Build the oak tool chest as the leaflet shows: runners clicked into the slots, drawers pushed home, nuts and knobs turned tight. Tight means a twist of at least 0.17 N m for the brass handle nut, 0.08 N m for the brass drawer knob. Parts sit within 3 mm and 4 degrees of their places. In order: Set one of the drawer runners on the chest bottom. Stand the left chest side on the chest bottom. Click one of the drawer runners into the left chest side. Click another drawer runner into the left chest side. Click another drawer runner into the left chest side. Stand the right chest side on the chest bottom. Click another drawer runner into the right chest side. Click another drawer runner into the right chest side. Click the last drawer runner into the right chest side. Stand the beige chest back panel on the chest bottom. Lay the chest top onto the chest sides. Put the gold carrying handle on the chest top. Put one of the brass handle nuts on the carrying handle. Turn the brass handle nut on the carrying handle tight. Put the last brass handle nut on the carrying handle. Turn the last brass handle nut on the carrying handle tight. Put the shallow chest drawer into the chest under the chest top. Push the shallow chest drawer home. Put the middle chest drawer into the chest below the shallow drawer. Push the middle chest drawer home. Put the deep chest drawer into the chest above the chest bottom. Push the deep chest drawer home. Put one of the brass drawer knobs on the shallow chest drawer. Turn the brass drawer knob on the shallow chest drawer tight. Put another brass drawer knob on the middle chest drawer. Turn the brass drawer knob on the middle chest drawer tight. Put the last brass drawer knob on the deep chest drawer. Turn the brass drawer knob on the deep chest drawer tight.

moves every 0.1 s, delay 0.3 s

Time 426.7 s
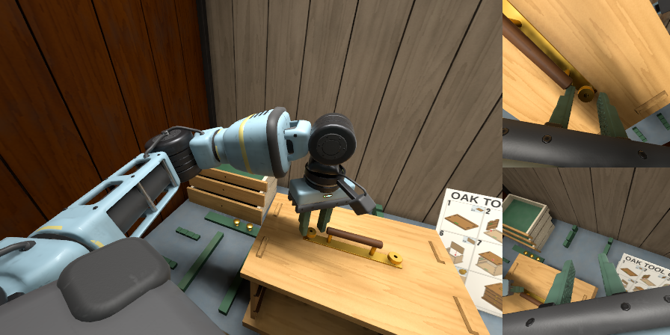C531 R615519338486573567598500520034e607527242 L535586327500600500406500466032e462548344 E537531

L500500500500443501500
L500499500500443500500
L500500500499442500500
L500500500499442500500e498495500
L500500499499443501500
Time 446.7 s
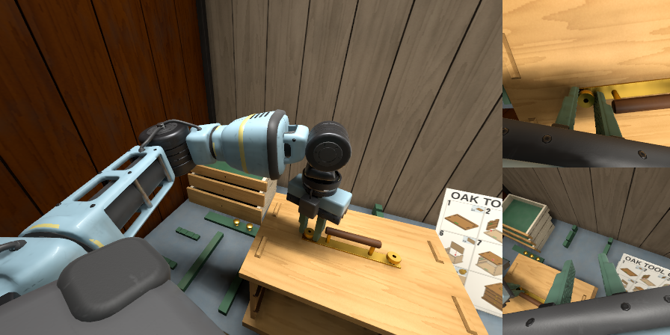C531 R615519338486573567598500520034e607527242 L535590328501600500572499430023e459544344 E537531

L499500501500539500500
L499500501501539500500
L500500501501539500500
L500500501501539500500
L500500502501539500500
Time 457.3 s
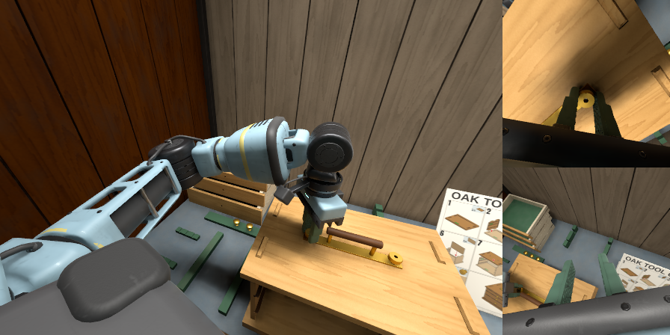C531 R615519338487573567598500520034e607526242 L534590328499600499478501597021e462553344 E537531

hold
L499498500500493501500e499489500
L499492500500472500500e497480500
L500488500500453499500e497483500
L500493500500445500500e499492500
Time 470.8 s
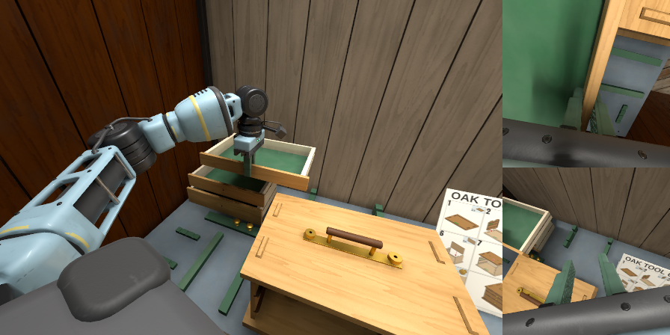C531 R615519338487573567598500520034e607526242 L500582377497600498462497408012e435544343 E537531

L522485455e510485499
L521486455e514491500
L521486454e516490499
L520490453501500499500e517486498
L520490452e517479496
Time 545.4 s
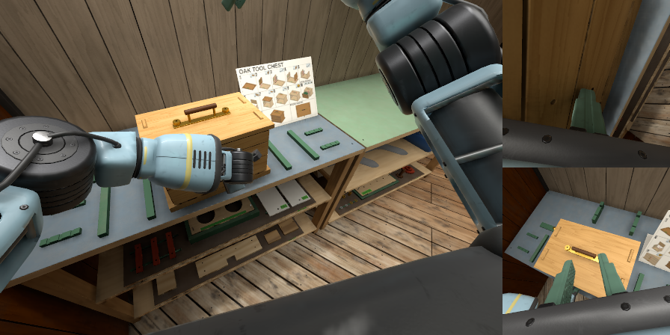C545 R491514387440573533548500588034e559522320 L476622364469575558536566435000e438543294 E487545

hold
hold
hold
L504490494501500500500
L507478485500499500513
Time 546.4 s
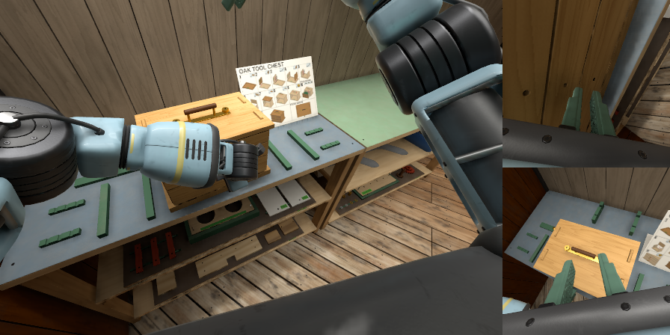C545 R491514387440573533548500588034e559522319 L478610356468576556541565435020e436537293 E487545

L469458485494490496510e469475486
L464463486494490496500e467479484
L459468486494489496500e466483483
L455473487494489496500e464487481
L452479486494489496500e464491480
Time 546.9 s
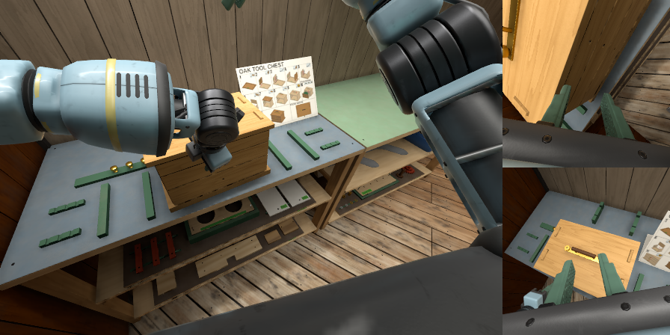C545 R491514387440573533548500588034e559521319 L466587347467584542558554438043e422521287 E487545

L451482485494488497500e466493479
L453483485494487497500e470495480
L462484486494489497500e477497484
L473485489495492498500e485495487
L487490495
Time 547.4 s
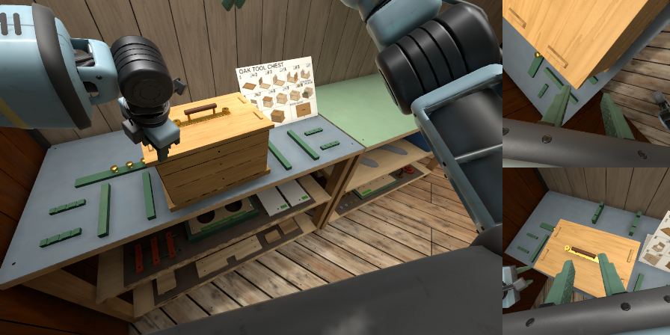C545 R491514387440573533548500588034e559522319 L441574339466590526574543447043e403515277 E487545

hold
L500501500500499501500
hold
hold
hold
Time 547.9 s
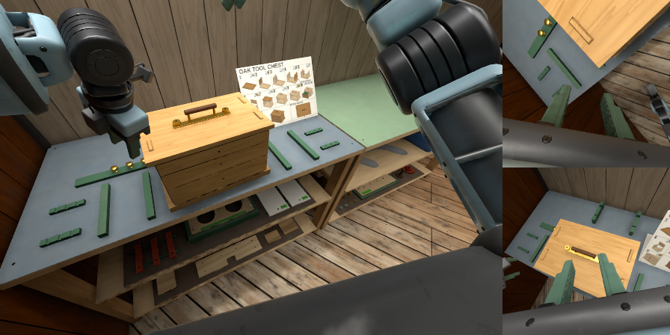C545 R491514387440573533548500588034e559522319 L431569334467593517580538453043e396513271 E487545

B506504495
B515511485
B526519475
B535525468
B540529463
B543530460
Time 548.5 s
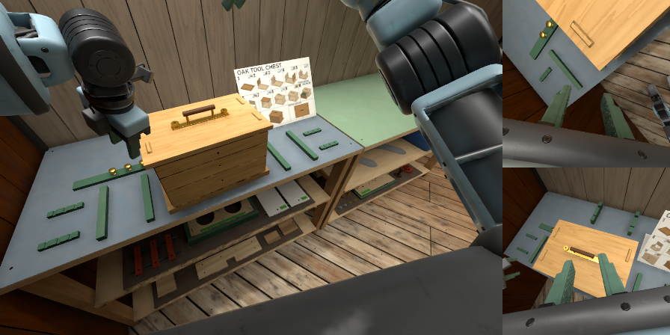C545 R491514387440573533548500588034e558522320 L431569335466592518580539453043e395513272 E487545

B543529460
B539527464
B531522470
B522516478
B512508488
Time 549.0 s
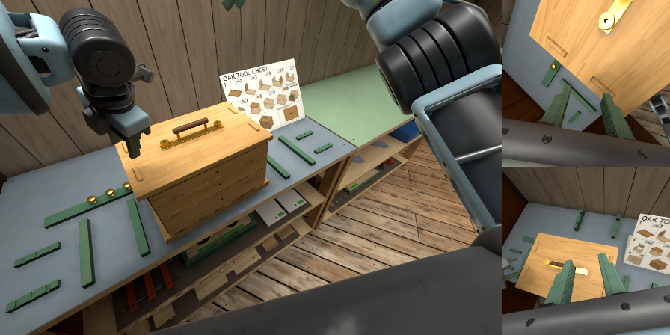C545 R491514387440573533548500588034e559522319 L431569334466592517580538453043e396513271 E487545

hold
hold
hold
hold
hold
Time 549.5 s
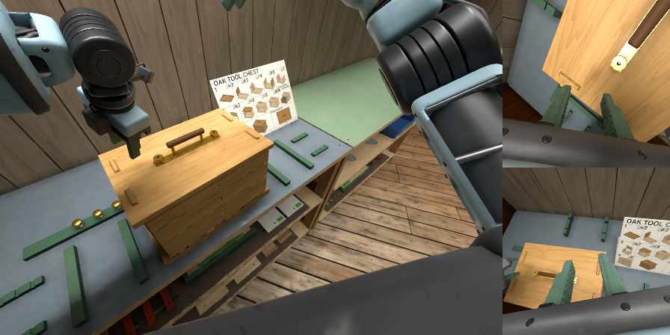C545 R491514387440573533548500588034e560521319 L431569334466592517580538453043e396513271 E487545

hold
hold
hold
E508497
E532489
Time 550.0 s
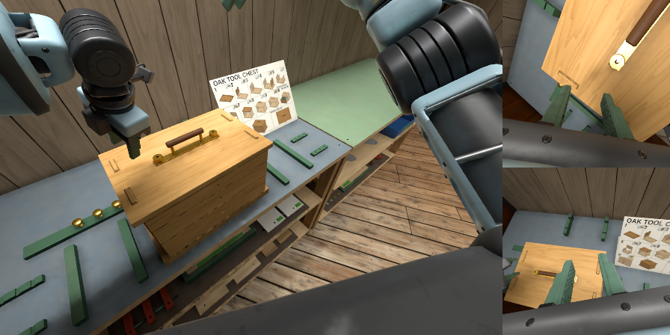C545 R491514387440573533548500588034e559522319 L431569334466592517580538453043e396513271 E487545

E565479
E597468
E618462
E621460
E606465
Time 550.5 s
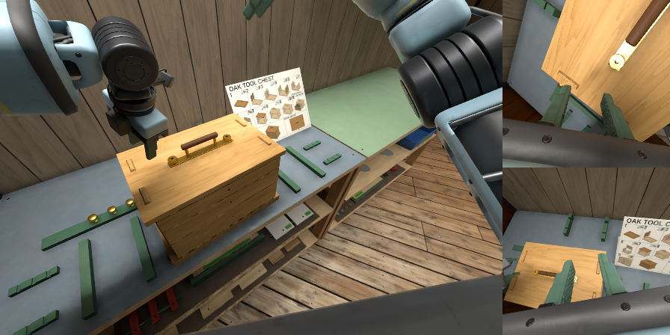C543 R509515387444573539557500582034e569522312 L443570341468592521574538445043e401513282 E494543

E575475
hold
hold
hold
hold
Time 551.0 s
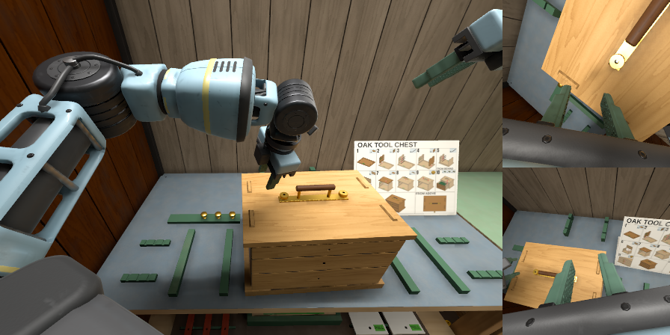C532 R594519356475573564593500537034e603526260 L515574354485592535531538413043e447517328 E527532

hold
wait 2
L491507507498496498500
L481514515496492497500
L470516523495488495500
L464515529494486494500
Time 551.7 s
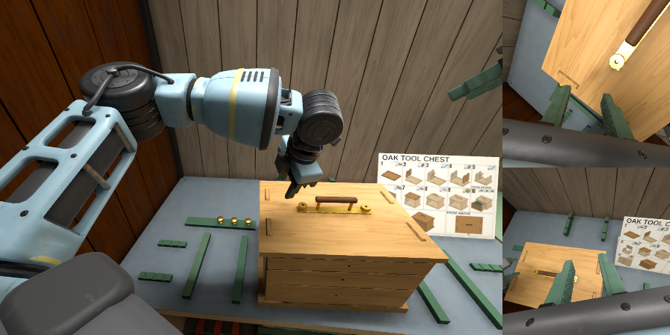C531 R602519350479573565595500531034e605527254 L522575353487592536526538411043e453518331 E530531

L461516531494486494500e465514503
L461518530494487495500e467513501
L463520529495489496500e472515501
L464525527495490496500e475518501
L465528526495491496500e477518500
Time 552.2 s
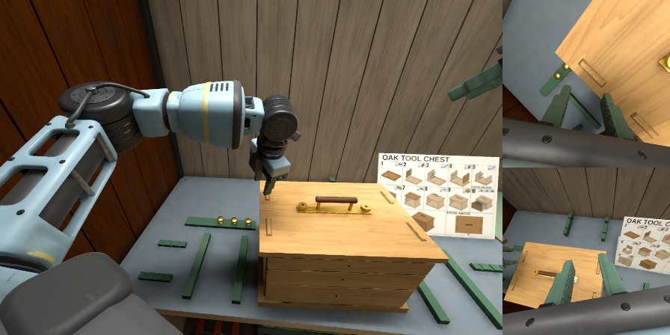C531 R602520350479573565595500531034e605527254 L506583365489596524548526416043e438526334 E530531

L467531525495492496500
L470537523495492497500
L472538521496492497500
L474541518496492497500
L477544516495492497500
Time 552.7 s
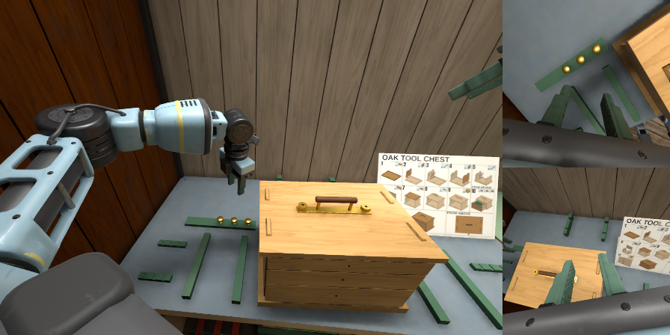C531 R602519350479573565595500531034e605527254 L486597380493599513564514425043e424535334 E530531

L483547513495493497500e503520502
L489548508495493497500e506520502
L495542504497495498500e507519502
L498532501e506515502
L501516500
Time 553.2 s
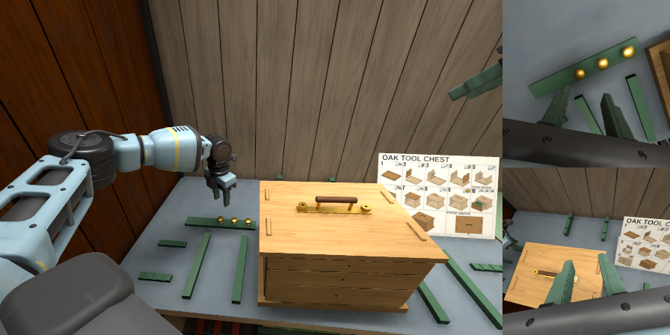C531 R602519350479573565595500531034e605527254 L473620389498600503575503434043e421547334 E530531

L500505500
hold
hold
L498506501
L496512503500500499495
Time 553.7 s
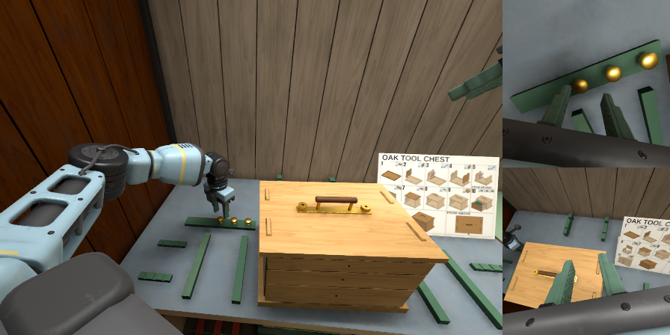C531 R602519350479573565595500531034e605527254 L471634390500600500578500438043e424553335 E530531

L496517503
L497519502500500500492
L498517501
L500512501
L501506500
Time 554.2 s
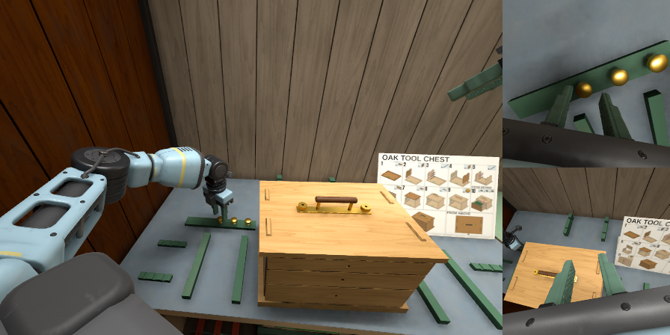C531 R602519350479573565595500531034e605527254 L470639391500600500578500438038e424556335 E530531

hold
hold
L499500500500499500466
hold
hold
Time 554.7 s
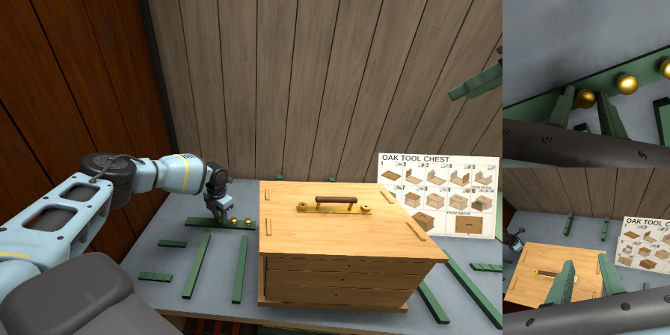C531 R602519350479573565595500531034e605527254 L469644391500600500578500438033e426559335 E530531

hold
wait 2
L501487500
L502474501
L506465508503496499500e497481500
L511464516506490499500
